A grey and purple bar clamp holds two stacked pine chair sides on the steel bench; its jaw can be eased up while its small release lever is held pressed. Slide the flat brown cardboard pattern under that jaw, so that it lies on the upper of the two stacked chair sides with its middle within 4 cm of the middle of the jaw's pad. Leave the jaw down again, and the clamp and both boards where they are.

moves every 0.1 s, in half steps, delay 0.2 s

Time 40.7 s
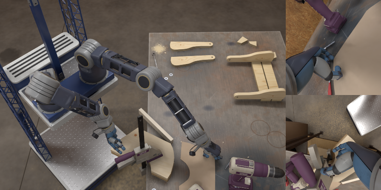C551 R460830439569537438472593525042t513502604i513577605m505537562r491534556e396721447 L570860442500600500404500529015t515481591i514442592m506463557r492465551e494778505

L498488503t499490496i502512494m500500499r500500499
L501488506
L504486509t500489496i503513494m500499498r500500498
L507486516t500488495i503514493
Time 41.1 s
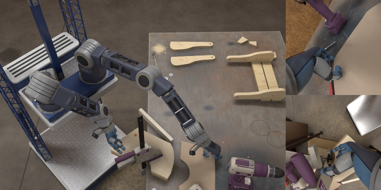C551 R460830439569537438472593525042t513502604i513577605m505537562r491534556e396721447 L570859442500600500404500529015t515481591i514443593m506463556r492465550e494777505

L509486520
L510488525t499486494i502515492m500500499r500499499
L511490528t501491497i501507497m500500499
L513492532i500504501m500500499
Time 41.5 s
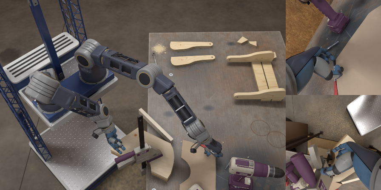C551 R460830439569537438472593525042t513502604i513577605m505537562r491534556e396721447 L571856445500600500404500529005t515474589i516452588m506462554r492465548e495775507

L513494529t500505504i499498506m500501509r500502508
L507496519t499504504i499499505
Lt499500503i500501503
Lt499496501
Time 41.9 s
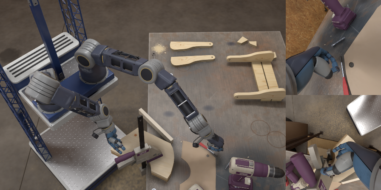C551 R460830439569537438472593525042t513502604i513577605m505537562r491534556e396721447 L574855451500600500404500529000t515468588i516457588m506463555r492465549e497772511

L497498498t500505500i499490500
L491502485499502497500t499517501i497479500
L483506471499506494500t499516501i497480500
L478506463499506494500t499511501
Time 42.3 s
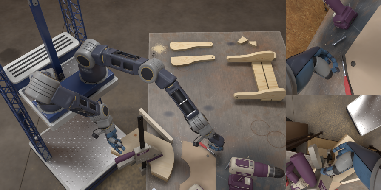C551 R460830439569537438472593525042t513502604i513577605m505537562r491534556e396721447 L574855451500600500404500529000t514469590i516455592m506463562r492466555e497772512

L481506467499504494500t499505499
L488510481498504496500t500502499
L496510495
L499506502
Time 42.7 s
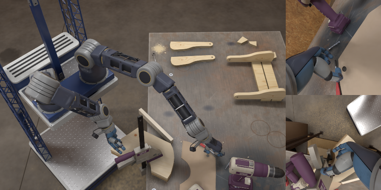C551 R460830439569537438472593525042t513502604i513577605m505537562r491534556e396721447 L571857444504600499406504533024t513486591i513435592m506463562r492466555e495773507

hold
hold
hold
L497504501
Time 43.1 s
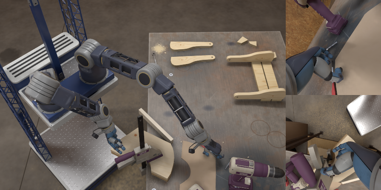C551 R460830439569537438472593525042t513502604i513577605m505537562r491534556e396721447 L571859443504600498406504534024t513486590i513435592m506463562r492466555e495775506

L497512501
L497516501
L497514501
L496512502
hold
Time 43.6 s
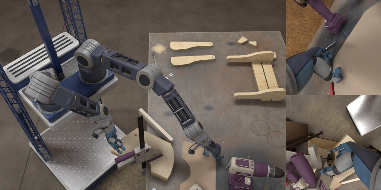C551 R460830439569537438472593525042t513502604i513577605m505537562r491534556e396721447 L571860443504600498406505534024t513486590i513435592m506463562r492466555e495776506

L496512502
hold
hold
L496512502502500504500t501501501
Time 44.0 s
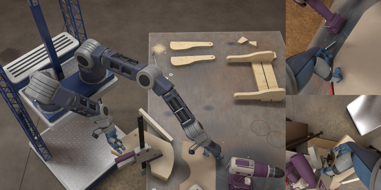C551 R460830439569537438472593525042t513502604i513577605m505537562r491534556e396721447 L571860443504600498406504534024t513486590i513435592m506463562r492466555e495777506

L496512502504502509500
hold
L498510503502500501500t501502502
L496510502
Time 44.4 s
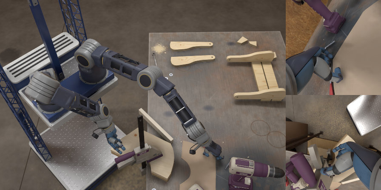C551 R460830439569537438472593525042t513502604i513577605m505537562r491534556e396721447 L571861443499600500406500535024t513486590i513435592m506463562r492466555e495779507

L496510502500500500500
hold
hold
Lt501496501i501505500
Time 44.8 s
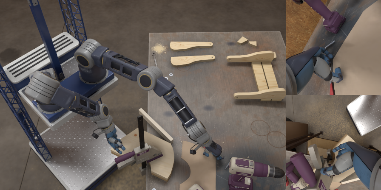C551 R460830439569537438472593525042t513502604i513577605m505537562r491534556e396721447 L571861443499600500406499534024t513486590i513435592m506463562r492466555e495780507

Lt501496500
Lt501496500i501505500
Li500505500
Li500505500
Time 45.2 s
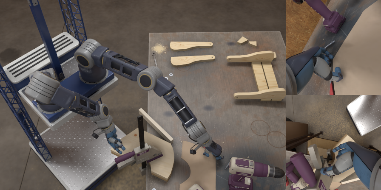C551 R460830439569537438472593525042t513502604i513577605m505537562r491534556e396721447 L571861443499600500406499534020t514484590i514439592m506463562r492466555e495780507

Lt500498500i500503500
Lt500497500i501503499m500500499
Lm500500498r500500498
Lm500500497
Lr500500498
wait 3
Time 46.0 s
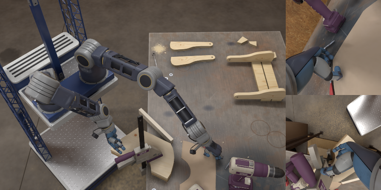C551 R460830439569537438472593525042t513502604i513577605m505537562r491534556e396721447 L571861443499600500406499534016t514481590i514441591m506463559r492466553e495780507

hold
L496506502
hold
L496504502
hold
L497502501
L497500501
hold
L496498502
hold
L497496501i500505498m500500499r500500499
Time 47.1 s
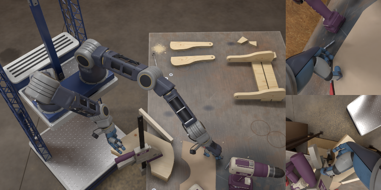C551 R460830439569537438472593525042t513502604i513577605m505537562r491534556e396721447 L571861443499600500406499534016t514481590i514441592m506463559r492466553e495780507

hold
L497496501t500497499i501507498m500500498r500500498
L497494501500500500500t500496498m500500497r500500498
Lt500495498i501508498r500500498
L497492501m500500497r500500498
L497490501t500494498i501509497r500499498
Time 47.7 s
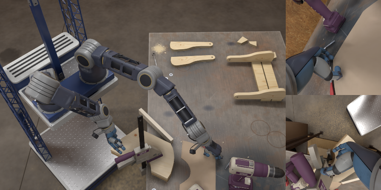C551 R460830439569537438472593525042t513502604i513577605m505537562r491534556e396721447 L570861443499600500406499534016t514481591i514442592m506463557r492466551e495779507

L499490502502500501500t501493497m500499498
L497490501501500503500t501492497i502510496
L497490501i502511495
L497490501t500491496r500499499
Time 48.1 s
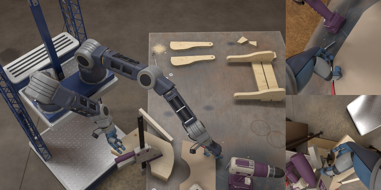C551 R460830439569537438472593525042t513502604i513577605m505537562r491534556e396721447 L571859443499600501406499534016t514481591i514442592m506463554r492465549e495779507

L497492501t500490496i502512495
Li502512494
Lt501489496i503513494
Lt501488495
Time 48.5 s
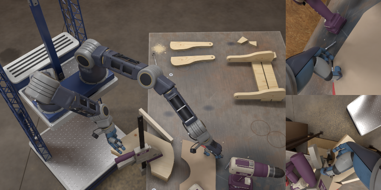C551 R460830439569537438472593525042t513502604i513577605m505537562r491534556e396721447 L570858443498600501406498534016t514481591i514442592m506462554r492464548e496778508

L499496502t501487495i503514493
L500496504
L501494510
L505494515
L508494521
L510494525
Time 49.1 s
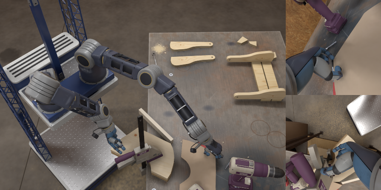C551 R460830439569537438472593525042t513502604i513577605m505537562r491534556e396721447 L571858444498600501406498534016t515481591i515442592m506462554r492464548e496777508

L513494529
L513496532
L512496533
L513496532
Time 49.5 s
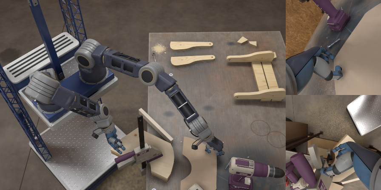C551 R460830439569537438472593525042t513502604i513577605m505537562r491534556e396721447 L573857448498600501406498534016t515481591i515442592m506462554r492464548e497776511

L513496532
L514496534
L516494536
L516492538
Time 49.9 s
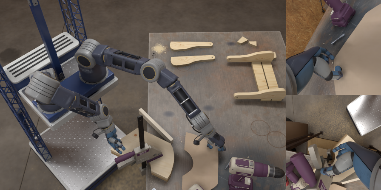C551 R460830439569537438472593525042t513502604i513577605m505537562r491534556e396721447 L576857454498600500406498534016t515481591i515442592m506462554r492464548e499774515

L515488540
L517486541
L514486539501500498500
L501482536501496498500e498466511
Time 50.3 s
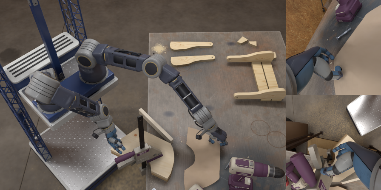C551 R460830439569537438472593525042t513502604i513577605m505537562r491534556e396721447 L579856461498600501406498534016t514481591i515442592m506462554r492464548e501772520

L487474532504492498500
L473470528506488499500
L463466526506486499500
L456464525507484497500
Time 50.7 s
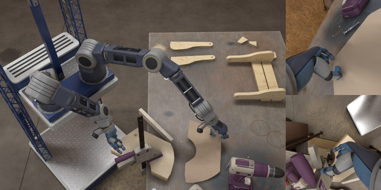C551 R460830439569537438472593525042t513502604i513577605m505537562r491534556e396721447 L580852469499600502405499531016t514481591i515442592m506462554r492464548e501765523

L456464522508482498500
L455466519508482498500
L455466519507484500500
L454466517507484500500
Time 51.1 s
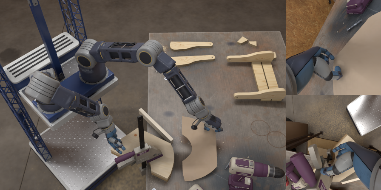C551 R460830439569537438472593525042t513502604i513577605m505537562r491534556e396721447 L572845474500600507402499520016t514481591i515442592m506462554r492464548e495750519

L456466515507482500500
L456466510507482500500
L456466510509484501500
L455468508509484501500
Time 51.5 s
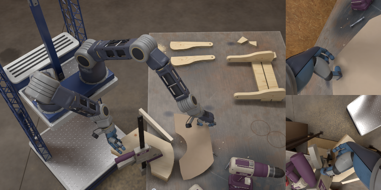C551 R460830439569537438472593525042t513502604i513577605m505537562r491534556e396721447 L563839477500599512400499507016t514481591i515442592m506462554r492464548e488740516

L456468506509484501500
L456468503509484501500
L457468501506482501500
L458470500506482501500
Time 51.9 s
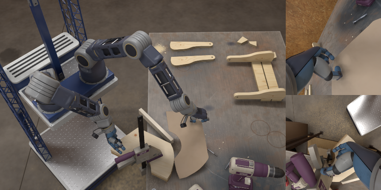C551 R460830439569537438472593525042t513502604i513577605m505537562r491534556e396721447 L553832479498598518400499495016t514481591i515443592m506462554r492464548e482733514

L458474503506484501500
L457482504503484502500
L459486505502484501500
L461494509500486500500
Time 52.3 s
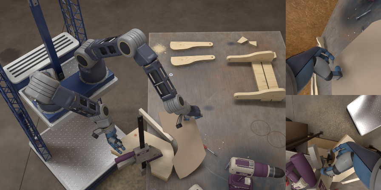C551 R460830439569537438472593525042t513502604i513577605m505537562r491534556e396721447 L545826479495597522402499482016t515481591i515443592m506462554r492464548e477728512

L463500510497490501500
L467508512494496499500
L471514513490498496500e483484497
L478522512484500495500e484488495
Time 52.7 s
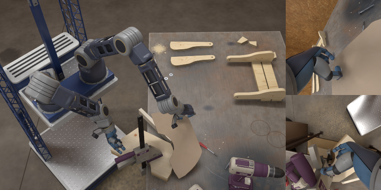C551 R460830439569537438472593525042t513502604i513577605m505537562r491534556e396721447 L536825480492597521404498472016t515481591i515443592m506462554r492464548e473725512

L483528508481502493500t500487494i501513495m500500499r500500499e489494495
L488534509480502495500
L489536507478502494500
L490538505476502492500
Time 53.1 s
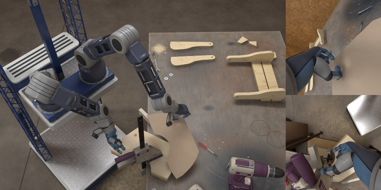C551 R460830439569538438472593525042t513502604i513577605m505537562r491534556e396721447 L532830482496599511404499472016t514481591i514443592m506462553r492464547e470722511

L491538504476502492500
L491538504478502494500
L491536504481502493500
L492534505481502493500
